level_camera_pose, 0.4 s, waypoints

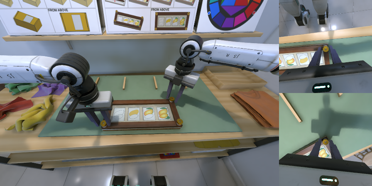R 176 375 328, 0 100 0, 81 -1 -59, 36. L -156 375 189, 0 100 0, -100 0 -8, 36. Base. Head 0 46. Camera 443, 0 72 70, 100 0 0
R544594332500600500581499441036 L461594297500600500400500492036 B500500500 E500500

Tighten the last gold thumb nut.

R544594332500600500596500527036 L461594297500600500445500417036
